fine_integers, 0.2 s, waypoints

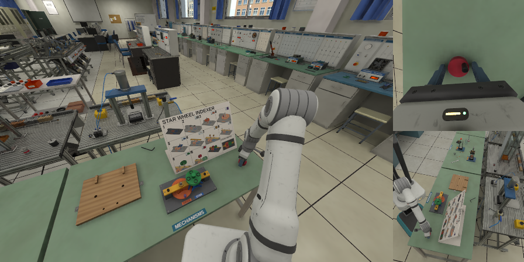R 559 -67 16, 0 0 -100, -86 51 -1, 64. Base. Camera 8 161 715, 75 10 -65, 13 -99 0
55899,-6727,1609,-15582,27239,-60,6435,0,0,0

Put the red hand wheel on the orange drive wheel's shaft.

55900,-6724,1545,-15577,27230,-73,2435,0,-3,3
